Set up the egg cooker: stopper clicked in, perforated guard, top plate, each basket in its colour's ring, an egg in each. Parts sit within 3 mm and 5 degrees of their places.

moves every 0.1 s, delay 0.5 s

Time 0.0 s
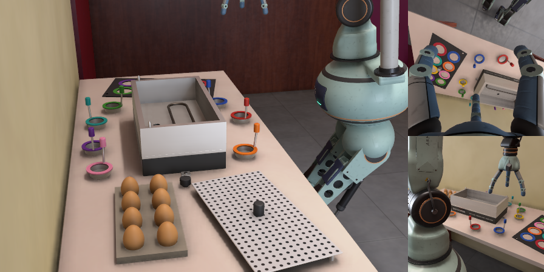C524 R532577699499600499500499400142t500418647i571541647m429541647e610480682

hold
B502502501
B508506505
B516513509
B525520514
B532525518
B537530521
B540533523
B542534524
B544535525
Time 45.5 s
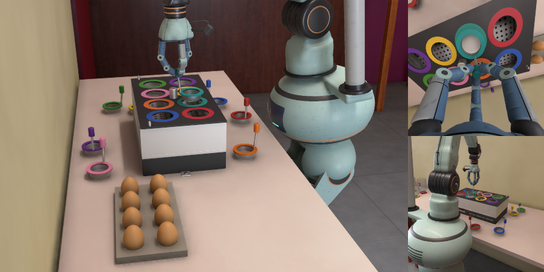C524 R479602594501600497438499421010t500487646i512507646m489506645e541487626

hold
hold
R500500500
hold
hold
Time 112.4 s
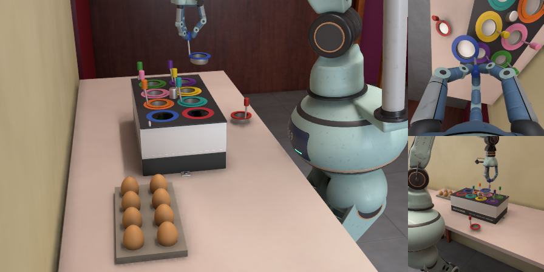C524 R483583634500600500400500499011t500486645i512506645m489506645e554485597

R483495449499492500500
R482498449499493500500
R483502450499493500500i485491491m514490491
R483506450499493500500
R484513452499493500500
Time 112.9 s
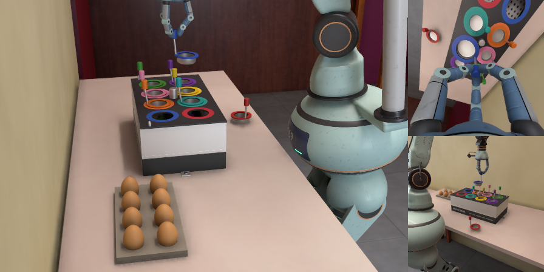C524 R474577606500600501401500484011t500486645i512506645m489506645e554485591

R485522454499493500500
R488531464499494501500
R492540475499495501500
R496540486499496500500
R498529495
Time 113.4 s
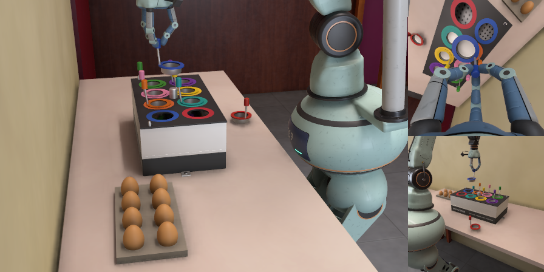C524 R464579579501600501404501471011t500486645i511506645m489506645e546488585

R500517500
R501507501
hold
hold
hold
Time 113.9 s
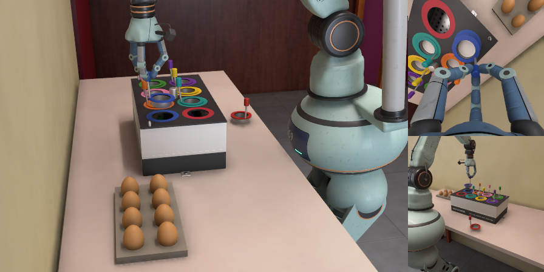C524 R460597566500600500407500463011t500486645i511506645m489506645e536494580

hold
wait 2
R497502501500500497500
R496505502501501494500
R497507502501501495500
R499507501
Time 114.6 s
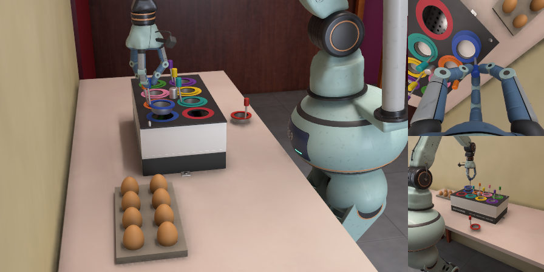C524 R460599567500600500407500464011t500486645i511506645m489506645e535494580

R500511500t500513493i486490491
R500515500
R500514500
R501510500
R501505500
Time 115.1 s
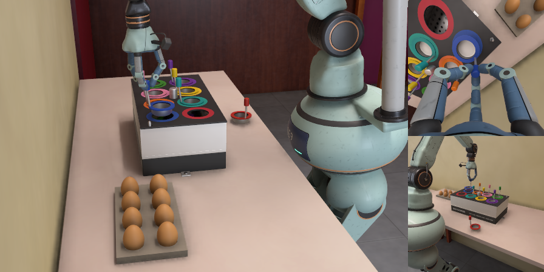C524 R459602567506600500407506464011t500486645i511506645m489506645e531497580

hold
hold
hold
hold
Rt500507497i493495496m507495496
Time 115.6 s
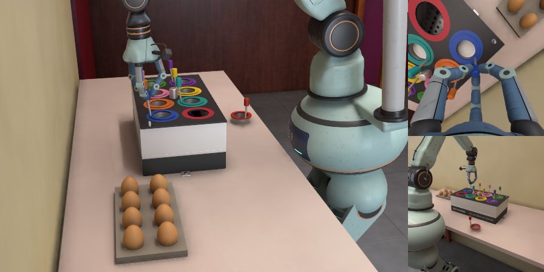C524 R459608567506600500407506464011t500486645i512506645m489506645e528499579

R500499500t500501500i499500500m501500500
R500498500t500498500i502501500m498501500
R500497500t500496500i503502500m497502500
R499492500t500496499i504502499m496502499
R499484501
R501473503500498500500t500498501i503502501m496502501
R505465507500495500500t500498501i503502501m496502501
R516468518499489500500t500498501m497502502
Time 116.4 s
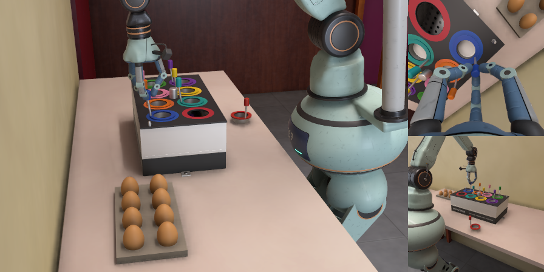C524 R459607567506600500407506464016t500483646i514507645m487507645e529499579

R526479528499484500500t500498500i502502501
R532490534499482500500m499501501
R533499534499482500500t500499500
R533504534499482500500
R533507534499481500500
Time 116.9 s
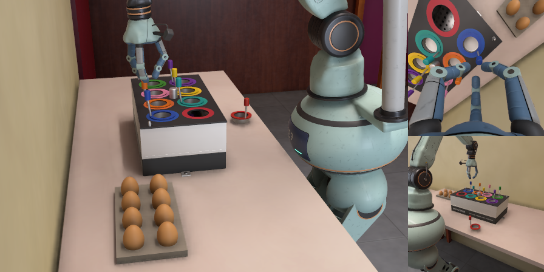C524 R462593571505600500410505456026t500479646i518510646m482510646e537493582

R533510534499481500500
R532511533499482499500
R532513533499481499500
R532514532499481500500
R532515531499482499500
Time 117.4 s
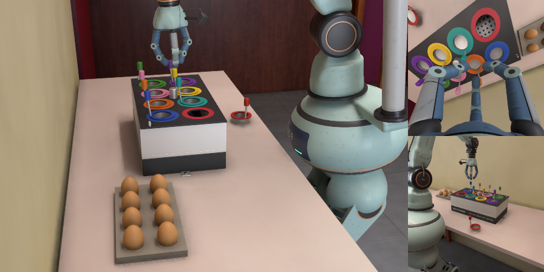C524 R480592590504600499431502428029t500477646i519511646m481511647e552485588

R531516531499482499500
R530518531499481499500
R530519530499481499500
R531520530499481499500
R531522529499481499500
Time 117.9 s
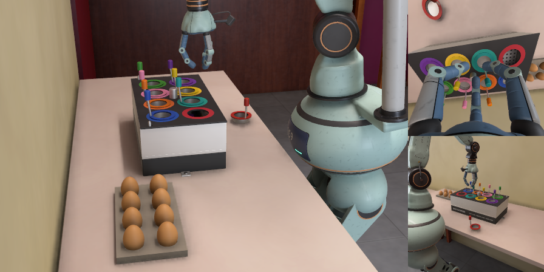C524 R498599607504600498459500409029t500477646i519511646m481511647e561483590

R530523528499481499500
R528525528499482499500
R527528526500482499500
R525530524500483499500
R517527516500488499500
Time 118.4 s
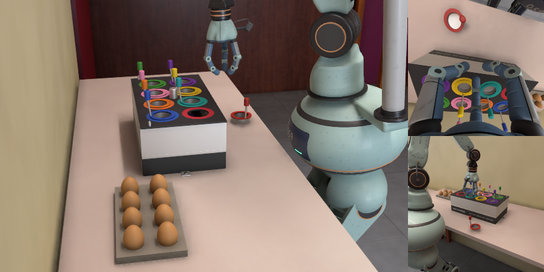C524 R515610624506600497494497400029t500477646i519511646m481511647e560483595

R509520508500494499500
R504511502
hold
R500500500501500500500
hold
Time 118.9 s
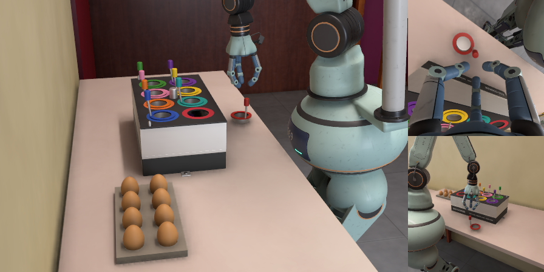C524 R529625637508600497524495403029t500477646i519511646m481511647e551487606

hold
hold
hold
R500508499
R500516499
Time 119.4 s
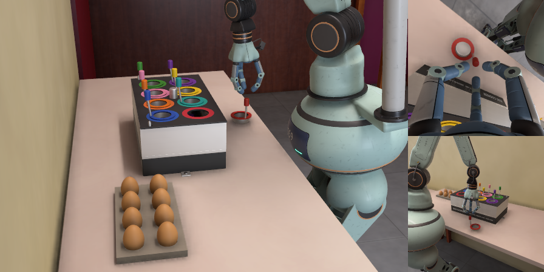C524 R530628638508600498526496403029t500477646i519511646m481511647e550489608

R500520499
R501519499
R501515499
R501510500
R501506500
R500502500
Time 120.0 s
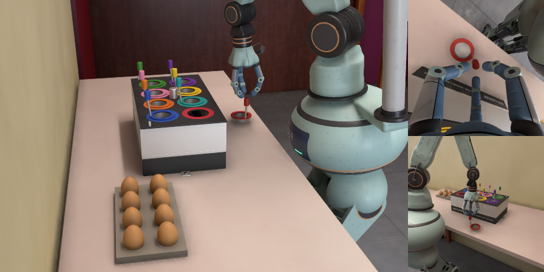C524 R530634638509600498526496403029t500477646i519511646m481511647e545492612

hold
hold
Rt500505500i495497500m505497500
Rt500510500i491495500
Rt500507500i496497500m505497500
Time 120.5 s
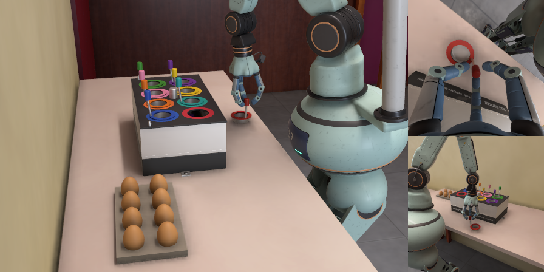C524 R530639637509600498526496403029t500477646i519511646m481511647e541495615

Rt500504500i495497500m505497500
Rt500501499i497498498m503498498
Rt500506497i491495495m508495495
Rt500509496i488493493m512493493
Rt500510495i487493493m513493493
R500499500
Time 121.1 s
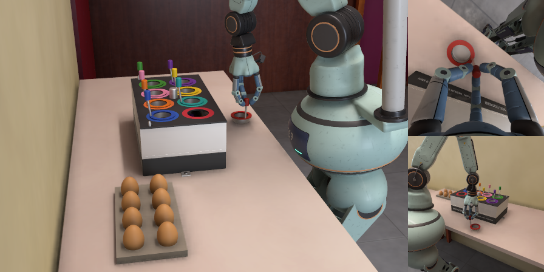C524 R530639637509600498526496403015t500485646i514508647m486508647e541495615

R500493500t500510495
R500485499500502500500i487493493m513493493
R499475497500506500500
R497467496500511500500t500511495i486492492m515492492
R494465493500515500500t500513493i484491490m516491490
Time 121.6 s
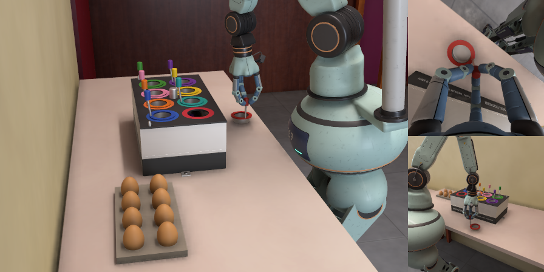C524 R530639637509600498526496403011t500487646i512507646m488507646e541494615

R492468489500517500500i483490490m517491490
R490471486500518500500
R489473484500518500500t500513493
R487475482500518500500
R486476480500518500500
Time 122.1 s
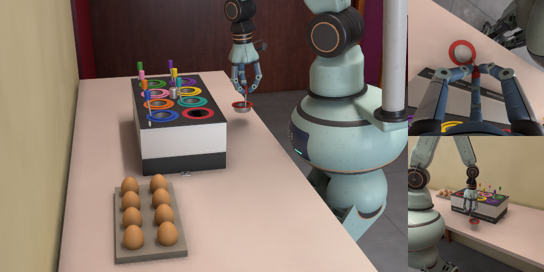C524 R529625635508600497511496401011t500487646i511506646m488507646e552487605

R485478479499518500500
R484480478499518500500
R483482477500518500500
R483484476500518500500
R482485475500518500500
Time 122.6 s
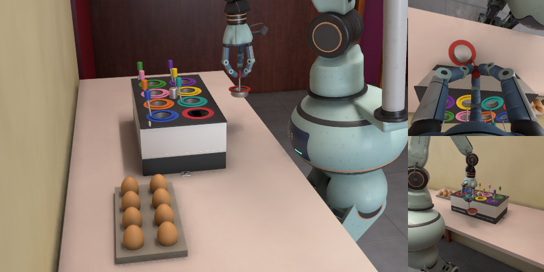C524 R522610626506600495477496403011t500487646i511506646m488507646e563482594

R482486475499518500500
R482487474499518500500
R481488474500518501500
R481489474500518501500
R482491474499518500500
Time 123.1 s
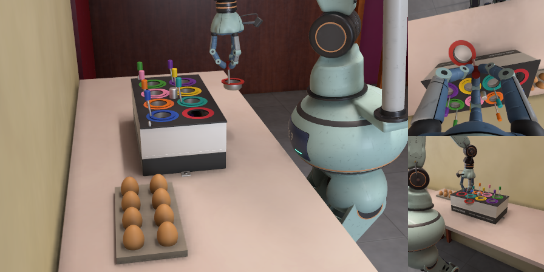C524 R513600613504600493446496416011t500487646i511506646m488507646e569481589

R481492473499519500500
R481494473500518500500
R481495473500518500500
R480497472499518501500
R480499472499518501500
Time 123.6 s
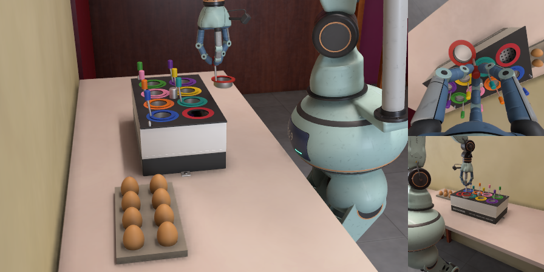C524 R503594598501600492421496439011t500487646i511506646m488507646e570481588

R481502473500518500500
R481507473500517500500
R482511474499516501500
R486515481499512501500
R493515491500506500500
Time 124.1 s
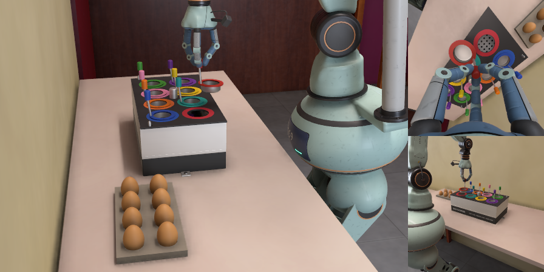C524 R492592583498600492405496469011t500487646i511506646m488507646e565481587

R498509497
hold
hold
hold
hold
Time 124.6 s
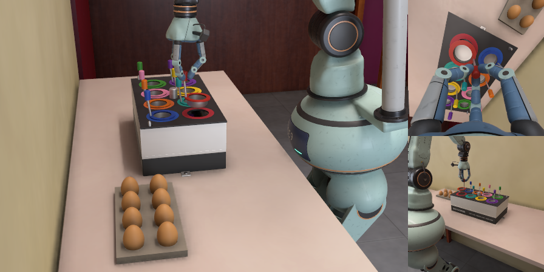C524 R484598572497600492400496493011t500487646i511506646m488507646e555484585

hold
hold
R499503500500498497500
R498506499501495495500
R498507499501496496500
R500507500t500514492m516490490
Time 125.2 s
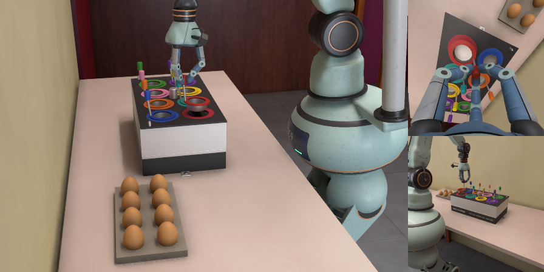C524 R484599572496600492400496494011t500487646i511506646m488507646e555484585

R501511500
R501515500
R500514500
R500509500
R500504500
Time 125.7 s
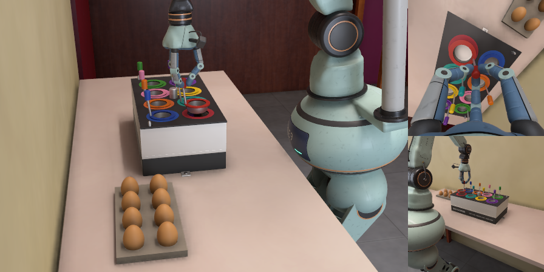C524 R483602572502600493401501489010t500487646i511506646m488506646e550486584

hold
R500500500
hold
hold
hold
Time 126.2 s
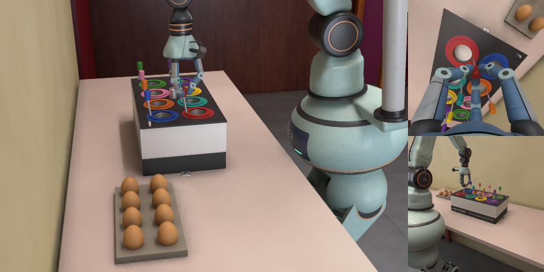C524 R483608572502600493401501489010t500487646i511506646m487506646e547488584

Rt500507497i492495496m509495496
R500499500t500501500i499500500m501500500
R500498500t500498500i502501500m498501500
R500497500t500496500i503502500m497502500
R500493501t500489499i510506499m491505499
R499488499t500481500i518510500m483510500
R496485490500501500500i515509500m486509500
R493487478
R489496465501502501500i504502500m497502500
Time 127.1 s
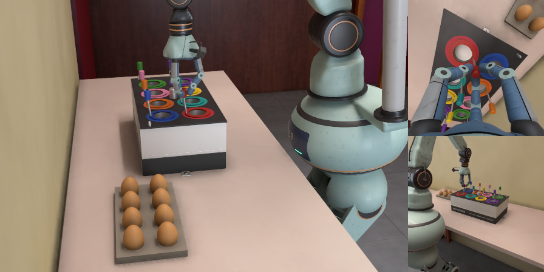C524 R483607572502600493401501489016t500484646i513508646m485508646e547488584

R486506455502503501500
R485515451502504500500
R486520453501504500500
R487524455501503501500
R488527458501503501500
